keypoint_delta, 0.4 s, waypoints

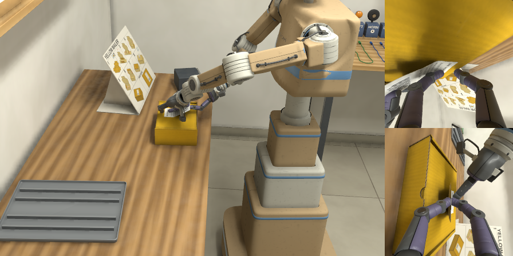R 18 941 1858, -77 40 -49, -45 -89 0, 0, tips 0 -2 144, 0 8 145. L -75 956 1845, -43 68 60, -87 -15 -46, 19, tips 0 18 146, 0 -17 146. Base. Camera 1048, 2 49 87, 100 -3 0

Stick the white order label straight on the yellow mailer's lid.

R500500501t500525483i500459469 L501511500495500496503501500t500500500i500498502
